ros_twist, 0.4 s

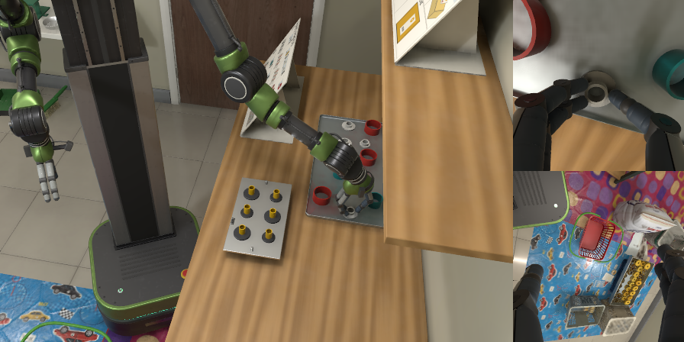R 173 -220 934, 34 0 -94, 94 0 34, 126, tips 0 -75 146, 12 74 147, -12 74 147. L 442 635 846, 0 0 -100, 22 98 0, 23, tips 0 21 146, 12 -20 146, -12 -19 146. Base. Camera 1271 18 2012, -66 23 -72, 31 95 3

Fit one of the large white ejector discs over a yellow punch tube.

right_twist: {linear: {x: 0.000, y: 0.000, z: 0.000}, angular: {x: 0.00, y: 0.00, z: 0.00}}
right_gripper: {position: 0.126}
right_thumb: {thumb_x: 0.000, thumb_y: 0.000, thumb_z: 0.000}
right_index: {index_x: 0.000, index_y: 0.000, index_z: 0.000}
right_middle: {middle_x: 0.000, middle_y: 0.000, middle_z: 0.000}
left_twist: {linear: {x: 0.000, y: 0.001, z: 0.002}, angular: {x: 0.00, y: 0.00, z: 0.00}}
left_gripper: {position: 0.007}
left_thumb: {thumb_x: 0.000, thumb_y: -0.015, thumb_z: -0.005}
left_index: {index_x: 0.000, index_y: 0.009, index_z: -0.003}
left_middle: {middle_x: 0.000, middle_y: 0.005, middle_z: -0.003}
cmd_vel: {linear: {x: 0.000, y: 0.000}, angular: {z: 0.000}}
